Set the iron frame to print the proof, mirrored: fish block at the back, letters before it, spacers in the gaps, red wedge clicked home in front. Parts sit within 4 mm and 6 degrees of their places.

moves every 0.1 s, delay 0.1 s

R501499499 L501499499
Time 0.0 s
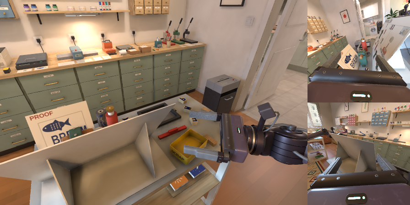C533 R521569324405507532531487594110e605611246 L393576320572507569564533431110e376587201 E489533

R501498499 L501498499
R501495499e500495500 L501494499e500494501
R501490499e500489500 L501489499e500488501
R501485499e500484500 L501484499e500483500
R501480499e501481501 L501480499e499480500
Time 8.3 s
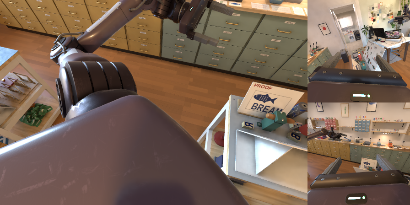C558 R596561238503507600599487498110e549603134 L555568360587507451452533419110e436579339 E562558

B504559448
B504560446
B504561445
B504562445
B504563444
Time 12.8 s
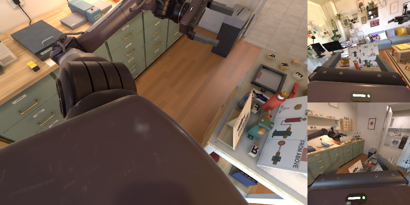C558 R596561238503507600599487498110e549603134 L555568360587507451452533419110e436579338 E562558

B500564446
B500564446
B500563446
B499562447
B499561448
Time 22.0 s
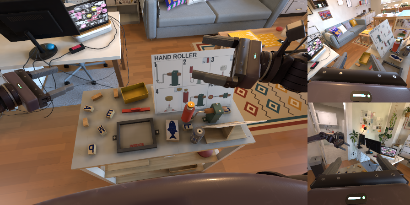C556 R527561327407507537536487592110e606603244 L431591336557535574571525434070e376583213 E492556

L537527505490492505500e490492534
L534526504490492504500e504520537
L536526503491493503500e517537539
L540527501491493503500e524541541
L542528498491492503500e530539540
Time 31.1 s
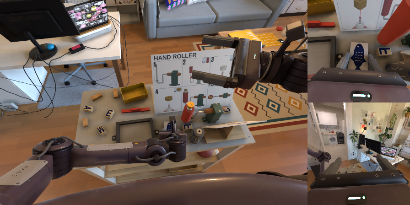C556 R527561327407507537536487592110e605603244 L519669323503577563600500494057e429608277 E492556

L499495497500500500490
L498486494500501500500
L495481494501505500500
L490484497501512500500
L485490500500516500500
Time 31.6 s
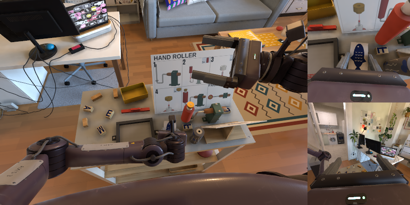C556 R527561327407507537536487592110e605603244 L517663321507577563599501488057e426607277 E492556

L484494502500517499500e468499485
L484496503500518499500e469498484
L484497504500518500500
L484497503500518500500
L484497502500518500500
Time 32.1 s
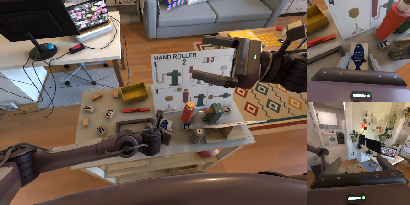C556 R527561327407507537536487592110e605603244 L509660323528577557590500456057e409604271 E492556

L484496503500518500500
L484497503500518500500
L484497502500518500500
L484496503500518500500
L483497502500518500500
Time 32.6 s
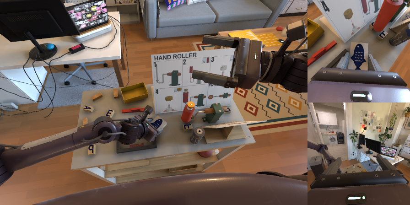C556 R527561327407507537536487592110e606603244 L501659325546577544569501427057e396597269 E492556

L483497502500518500500
L483496503500518499500
L483496502500518499500
L482497502500517500500
L483496501500518500500
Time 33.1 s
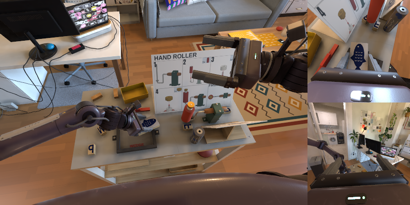C556 R527561327407507537536487592110e606603244 L492657327559577525539500408057e389588269 E492556

L483498501500517500500
L484502501500516500500
L488507501500512500500
L494512500500507500500
L497511499500503501500
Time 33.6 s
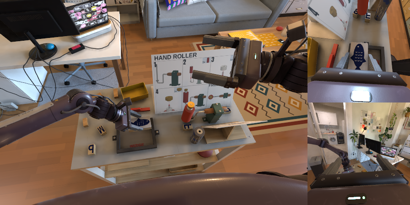C556 R527561327407507537536487592110e606603244 L484659328564577508512500401057e388583272 E492556

L499505499
hold
hold
hold
L500503497
L500507495500499500500
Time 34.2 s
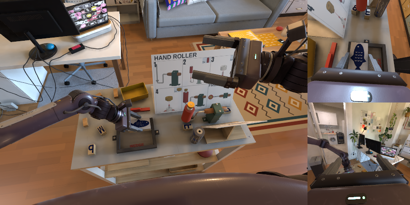C556 R527561327407507537536487592110e606603244 L484662329563577507511500401057e389584273 E492556

L500508496
L500508498
L500507499
L500505499
L501503500
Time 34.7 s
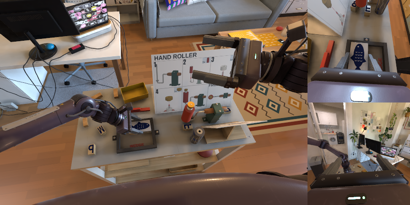C556 R527561327407507537536487592110e606603244 L484666328563577507512500401057e390586273 E492556

L502501501
hold
hold
hold
L501500500500500500510
hold
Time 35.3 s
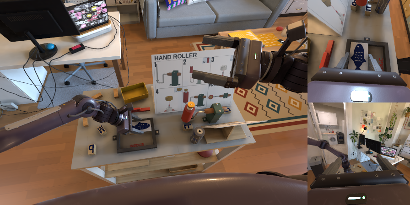C556 R527561327407507537536487592110e606603244 L484667328563577507512500401057e391586273 E492556

hold
hold
hold
L499500499
L499498499
L499490499
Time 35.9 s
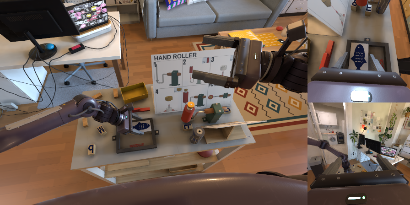C556 R527561327407507537536487592110e605603244 L485667328563577507512500401067e391586273 E492556

L496483499500499500500
L482483497500495502500
L466487496499490505500
L455491495499488506500
L451494494498487506500
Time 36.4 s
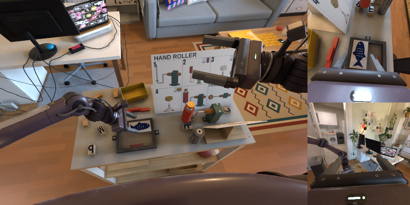C556 R527561327407507537536487592110e605603243 L477661328559580512520500402067e385582269 E492556

L451495493497486507500
L451495494497486507500
L451495494497486507500
L452496494497487506500
L457499495497488506500
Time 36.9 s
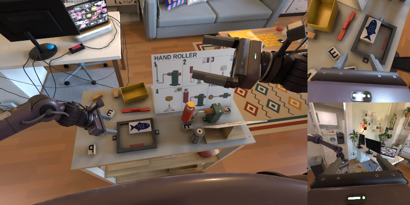C556 R527561327407507537536487592110e606603244 L449658325544587522545500411067e374573255 E492556

L464503496497489505500
L479508499498492503500
L492511501
L499507501499499501500
hold
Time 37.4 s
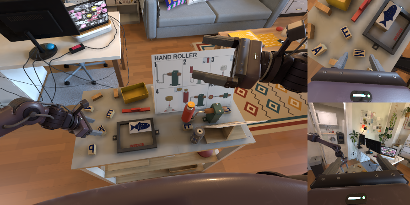C556 R527561327407507537536487592110e606603244 L434661325533591525559500419067e372570250 E492556

hold
hold
hold
hold
hold
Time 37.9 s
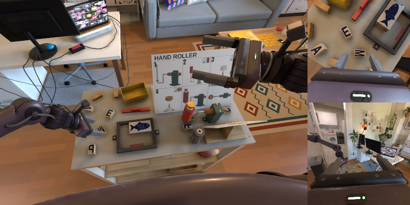C556 R527561327407507537536487592110e606603244 L434661325533591524560500420067e372570250 E492556

hold
L501500499
L502500499
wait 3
L502505499501499500490
L505511499
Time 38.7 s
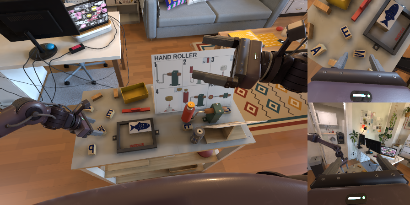C556 R527561327407507537536487592110e606603244 L434661325533591524560500420067e372571251 E492556

L506514500
L505513502
L504510502500499500500
L503507501
L501504500
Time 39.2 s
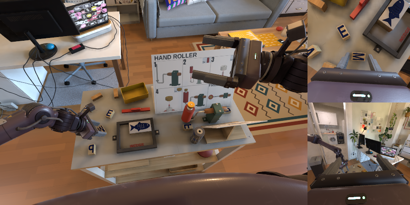C556 R527561327407507537536487592110e606603244 L437668326532591525561500421057e374574253 E492556

hold
L500499499
hold
L500499499500500500460
L500499499500500500460
L500499499500500500460
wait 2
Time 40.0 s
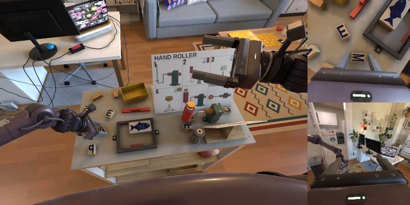C556 R527561327407507537536487592110e606603244 L437669326532591525561500421057e374575253 E492556

L500499499500500500460
L500498499500500500490
L497490497501499500490
L495482494500497500490
L496483494500491501500
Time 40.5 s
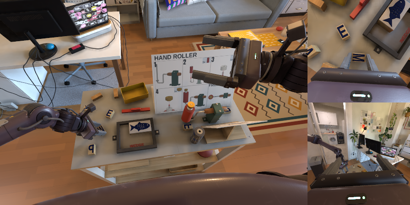C556 R527561327407507537536487592110e606603244 L437667325532591525561500421044e373574252 E492556

L500490496500486501500
L503495497499483500500
L503497498499481501500
L503498499499481501500
L503499498499482501500
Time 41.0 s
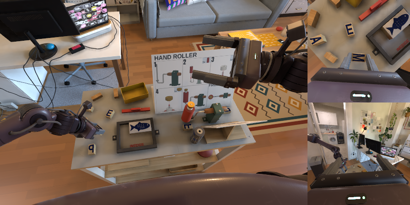C556 R527561327407507537536487592110e606603244 L436662324523592532580500440044e372572250 E492556

L504499497499482500500
L504498497499482500500
L503498497499482501500
L503499498499482501500
L503499498499481500500
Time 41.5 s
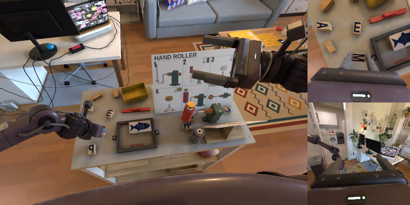C556 R527561327407507537536487592110e606603244 L438662323510593536596500472044e374576252 E492556

L504498497499481500500e508506514
L503498496499482501500
L503498497499482501500
L504499497499481500500
L504498496499481500500
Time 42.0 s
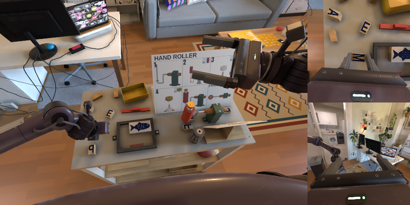C556 R527561327407507537536487592110e606603244 L440661322497593535600501508044e378580258 E492556

L504498496499482500500
L505498496499482500500e514507520
L506498496500481500500e515499526
L507498495500481500500e516491531
L509497495500481500500e517478539
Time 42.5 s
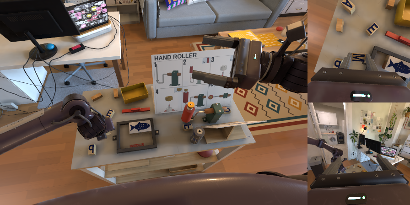C556 R527561327407507537536487592110e606603244 L443660320485594531591500542044e386584268 E492556

L510497494500481500500e521466544
L509496494500481501500e525464542
L509496493501481501500e530467537
L510497493501481501500e531471532
L510496493500481501500e532476526
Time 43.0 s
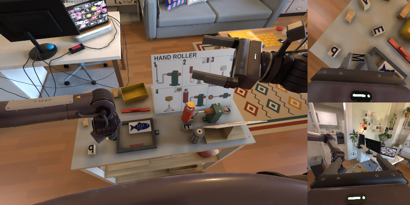C556 R527561327407507537536487592110e605603243 L448659317474593525570500571044e398568289 E492556

L510496493500481501500e530480521
L511497493501481501500e530482518
L511497493501481501500e528486514
L511496493500481501500e527484512
L511497492500482501500e526485510
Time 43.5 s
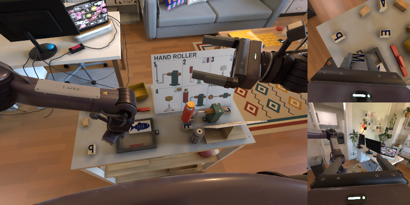C556 R527561327407507537536487592110e605603243 L454658314465592515540500592044e415557300 E492556

L511497492500482501500e525486508
L512496493500481501500e526484507
L511497493500481501500e524486505
L510500493500483501500e522492503
L509504493500485501500e518496503
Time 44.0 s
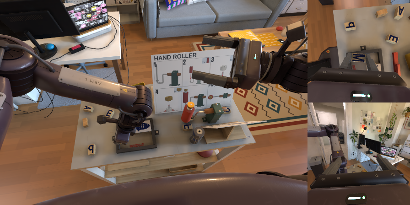C556 R527561327407507537536487592110e605603243 L460656310460591501505500600044e430549304 E492556

L506509495500490500500e515497502
L503513497500495500500e516500501
L500509498e510498501
L500502500e507496500
Le504497500
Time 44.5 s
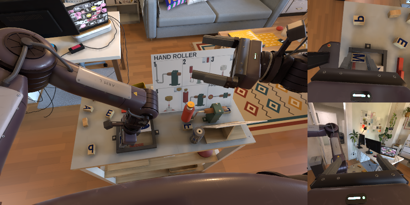C556 R527561327407507537536487592110e605603244 L463660308459591495488500599044e438547305 E492556

hold
hold
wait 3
L498499498
hold
hold
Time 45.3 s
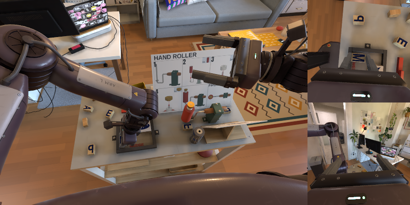C556 R527561327407507537536487592110e605603244 L463660308459591495488501599044e439546305 E492556

hold
L498505499
L496510498501499499500
L497513498
L498514498
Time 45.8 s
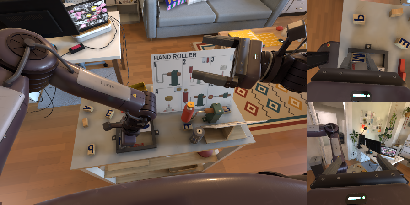C556 R527561327407507537536487592110e605603244 L462663308459591495487500599044e439547305 E492556

L499511499
L498506499
L497503498
L497502498
hold
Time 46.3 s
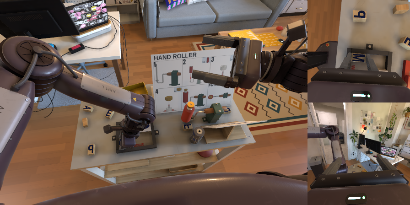C556 R527561327407507537536487592110e605603244 L461668308460591495487500599044e439551305 E492556

hold
hold
L498501499500500500510
hold
hold
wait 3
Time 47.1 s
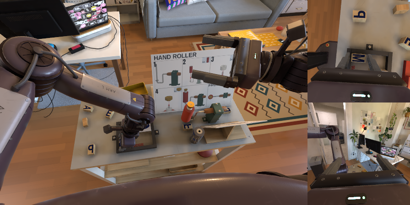C556 R527561327407507537536487592110e605603244 L461668308460591495487500599054e439551305 E492556

L499494499
L499485499
L495482502500504500500
L489487508500511500500
L484493512500516500500e495485499
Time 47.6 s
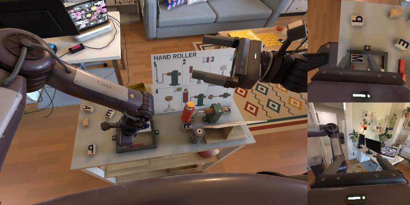C556 R527561327407507537536487592110e605603244 L460662309459591497492500600054e437547305 E492556

L482496513500517500500e493488499
Re501499501 L482497514500517500500e485495498
L482498514500518500500e479501497
L482498514500518500500e476502496
L483497514500517500500e475502495
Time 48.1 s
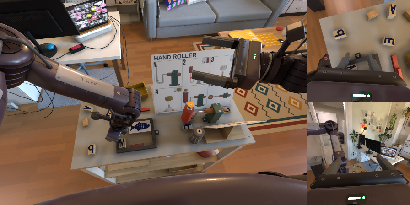C556 R527561327407507537536487592110e605603243 L450661318461591510526500597054e430543304 E492556

L484498513501517500500e476500494
L483498513501518499500e473500492
L483497514500518500500e470503490
L483497514500517500500e471503489
L483498513500517500500e473501488
